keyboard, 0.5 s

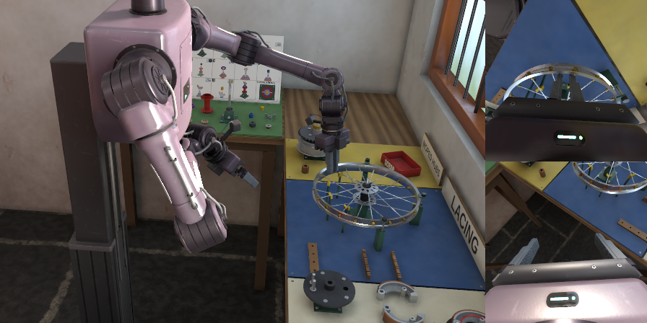R 22 781 1284, 51 75 41, 62 0 -78, 110. L 317 846 1445, 11 98 -14, 78 1 62, 13. Base. Camera 952, 2 50 87, 100 -4 0

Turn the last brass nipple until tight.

L> d15 f6 w8 k2 e7 j7
